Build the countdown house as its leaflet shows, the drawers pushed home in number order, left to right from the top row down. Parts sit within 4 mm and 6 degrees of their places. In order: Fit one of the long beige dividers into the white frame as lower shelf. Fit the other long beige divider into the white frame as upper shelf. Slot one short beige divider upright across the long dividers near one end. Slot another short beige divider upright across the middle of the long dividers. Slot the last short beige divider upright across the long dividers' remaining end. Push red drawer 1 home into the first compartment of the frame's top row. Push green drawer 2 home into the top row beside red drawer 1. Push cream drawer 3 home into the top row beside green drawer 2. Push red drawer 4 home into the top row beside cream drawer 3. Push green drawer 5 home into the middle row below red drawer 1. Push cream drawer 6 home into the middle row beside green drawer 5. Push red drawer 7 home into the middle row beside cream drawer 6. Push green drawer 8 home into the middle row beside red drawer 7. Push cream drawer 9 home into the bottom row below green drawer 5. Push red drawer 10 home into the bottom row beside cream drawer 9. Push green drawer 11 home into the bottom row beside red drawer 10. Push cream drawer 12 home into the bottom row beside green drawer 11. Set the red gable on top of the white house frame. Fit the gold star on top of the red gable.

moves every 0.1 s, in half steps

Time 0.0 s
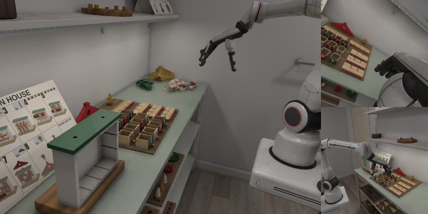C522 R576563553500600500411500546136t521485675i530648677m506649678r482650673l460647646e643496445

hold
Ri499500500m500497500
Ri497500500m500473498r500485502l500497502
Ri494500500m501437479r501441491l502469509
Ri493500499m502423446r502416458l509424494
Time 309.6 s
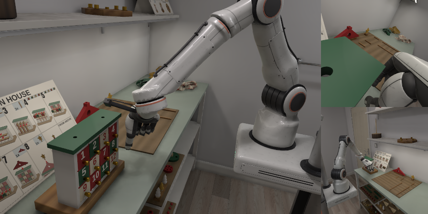C522 R479617451482598510502490599017t522540676i522594678m509562604r486557593l470556583e572495440

R450480600505472472500t499494501
R438478593507470476500
R430476591507468478500
R425474587509466480500
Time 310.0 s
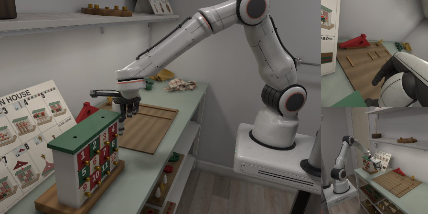C522 R466613471500599511476489597022t521536677i522597678m509562605r486557594l469556584e566497449

R427476583511466482500
R425474583513464481500
R425476581513464481500
R423476581515462481500
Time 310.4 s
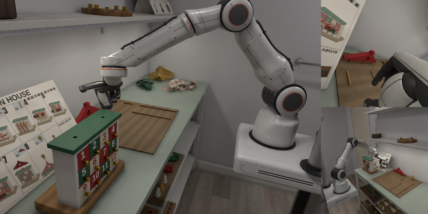C522 R450608490512597521449488585022t521536677i522597678m509562605r486557594l469556584e558503455

R427478579517460481500
R427476579519460481500
R427478577519460481500
R425480577523458481500
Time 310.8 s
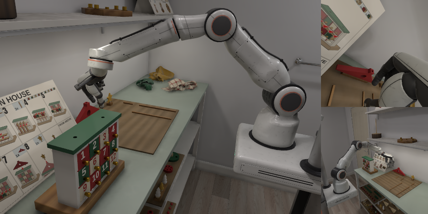C522 R437604505519591536427489567022t521536677i522597678m509562605r486557594l469556584e550511461

R427484577525458481500
R433490571527460479500
R442498560527462479500
R458512544525466479500
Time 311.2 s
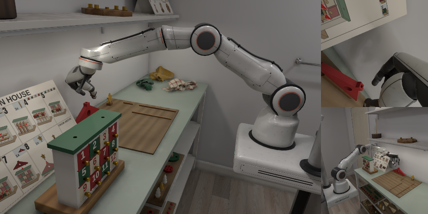C522 R422601522522578558409495541022t521536677i522597678m509562605r486557594l469556584e541524466

R471520527519472481500
R486520513512482490500
R496512504
hold
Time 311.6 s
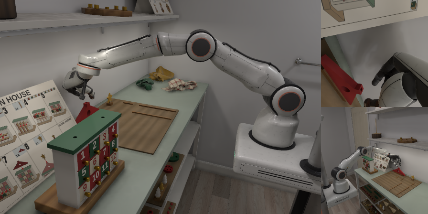C522 R418605526521570568404501528022t521536677i522597678m509562605r486557594l469556584e538530467

R502500500
hold
hold
R502506500
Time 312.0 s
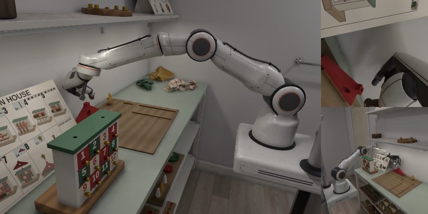C522 R418605526520570568404500528022t521536677i522597678m509562605r486557594l469556584e538529467

R502514500500502502500
R502528500
R504536500
R504538500
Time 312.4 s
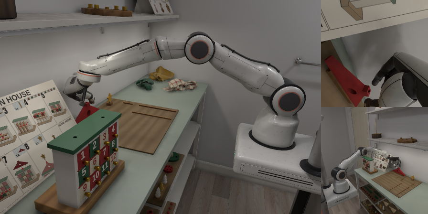C522 R418611526520571568404500529022t521536677i522597678m509562605r486557594l469556584e537532467

R502532500
R502522500498500502500
R502512502
R504504502
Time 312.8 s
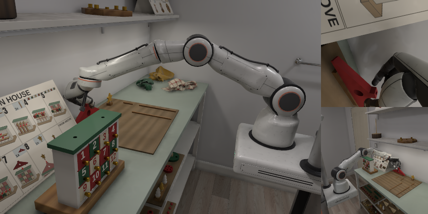C522 R418617526520571567404499529022t521536677i522597678m509562605r486557594l469556584e536534467

R504500502500500500500
hold
hold
Rt500505500i499498500
Rt500507500i499495500
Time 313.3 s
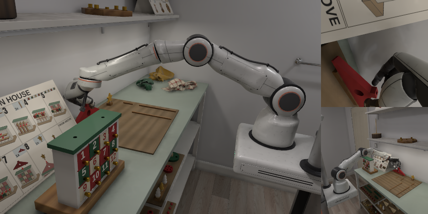C522 R418617526520571568404499529021t521536677i522597678m509562605r486557594l469556584e536534467

hold
Rt500505500i500495500
Rt500504500i501494500
Rt500504500
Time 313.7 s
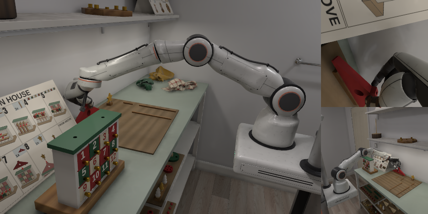C522 R418617526520571568404499529011t521544677i522591678m509562605r486557594l469556584e536534467

Rt500504500i501494500
Rt500505500i500495500
Rt500505500i500495500
Rt500503499i500497499
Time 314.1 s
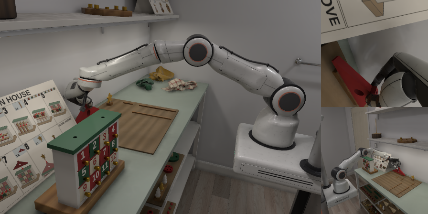C522 R418617526520571568404499529005t521548677i522586679m509562605r486557594l469556584e536534467

Rt501509497i502490497m500500497r500501497l501500498
Rt502516494i503483494m500499495r500500496l501501496
Rt502519494i503482494r500500496
R502494500t501519494i502481493m500500495r500500496l501501496
R502490500m500500495r500500496l501501497
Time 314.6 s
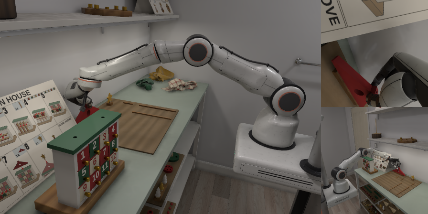C522 R418617526520571568404499529002t522549676i523584678m509561600r486557589l470557580e536534467

R502482500r500501496l501501497
R502476500t502519494i503482494m500500496r500501496l500501497
R502472502m500500496r500501496l500501497
R504476502
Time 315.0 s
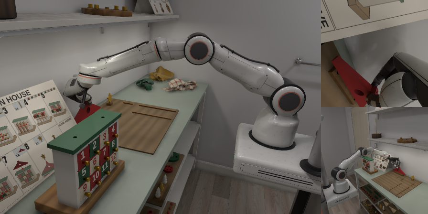C522 R418613526520571568404499529003t521549676i522584678m509562595r486558584l470558576e537532467

R504484502m500500496r499501496l500501497
R502492500
Rm500501497r499501497l500501498
Rm500502498r500502498
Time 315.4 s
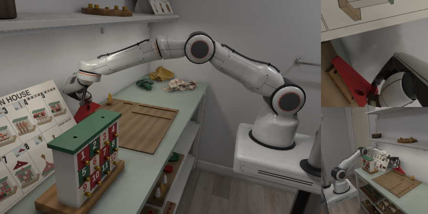C522 R418611526520571567404500529003t521549676i522584678m509563590r486559580l469560573e537531467

hold
R504492500
R506484498
R514466489
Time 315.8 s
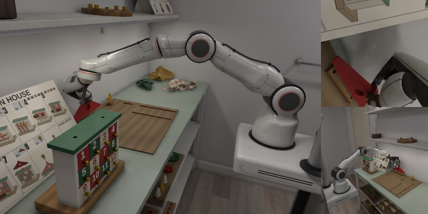C522 R419609525520571568404499529004t521549676i522584678m509564590r486560579l469560572e538530467

R523450477
R538436460
R554434446500502500500
R563432435
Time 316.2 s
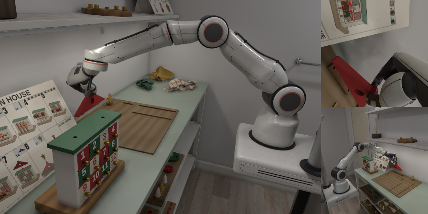C522 R428596516519571568404498529004t521549676i522584678m509564590r486560579l469560572e545517463

R565434431
R565438433
R567438431
R567436429500504498500
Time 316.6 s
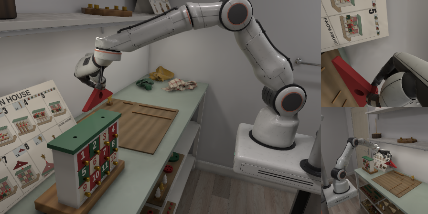C522 R439584503518571568404498528004t521549676i522584678m509564590r486560579l469560572e559502457

R567436429
R565438431
R565438431498504496500
R561438429
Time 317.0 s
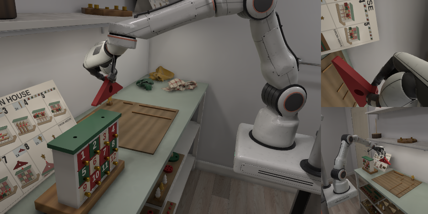C522 R455569485519571568404498529004t521549676i522584678m509564590r486560579l469560572e572492453

R557438428500504498500
R543442422500504498500
R527448415
R510462406
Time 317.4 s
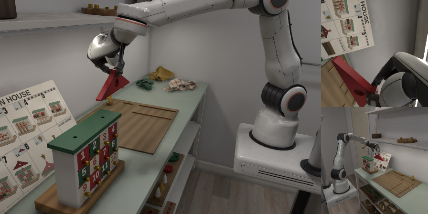C522 R463557467519571568405497530004t521549676i522584678m509564590r486560579l469560572e580489449

R498476396500504498500
R490488392
R487494388
R486496392500502498500
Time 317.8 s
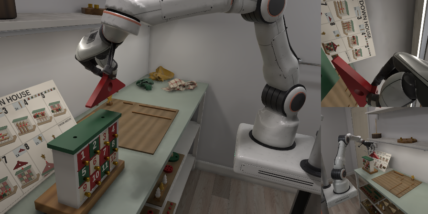C522 R460555446520571568405498531004t521549676i522584678m509564590r486560579l469560572e574494439

R485496388
R486496390500502500500
R486500392
R488508404
